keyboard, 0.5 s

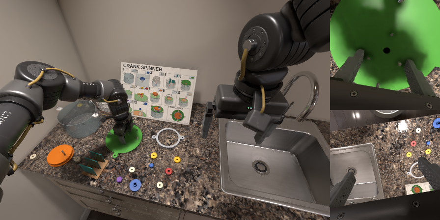R 152 290 220, 0 100 0, -99 0 13, 110. L -197 652 491, 0 100 0, 21 0 98, 72. Base. Camera 676, 0 69 72, 100 0 0

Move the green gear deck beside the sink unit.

L> s1 x25
